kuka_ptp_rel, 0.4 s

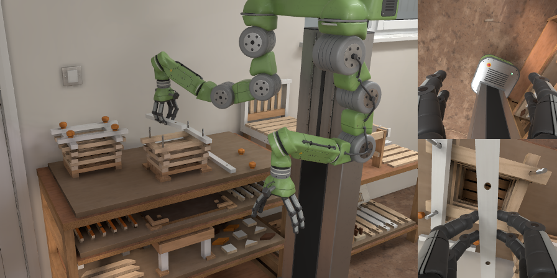R joints 55 -13 73 57 102 165 32, 303 -541 247, -5 -1 -100, 96 27 -5, 22, tips 18 -18 146, 18 20 146, -18 20 146, -18 -18 145. L joints -2 -37 20 125 128 138 -120, 265 190 110, 0 0 -100, 34 -94 0, 126, tips 18 74 147, 18 -74 147, -18 -74 147, -18 74 147. Torso joints 802. Base. Camera 1031 1077 770, -48 -82 -33, -86 50 1

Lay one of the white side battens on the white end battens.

R: PTP_REL {A1 -7.03, A2 -4.39, A3 3.82, A4 -0.23, A5 0.41, A6 -0.24, A7 20.77}
R: GRIP(7.2)
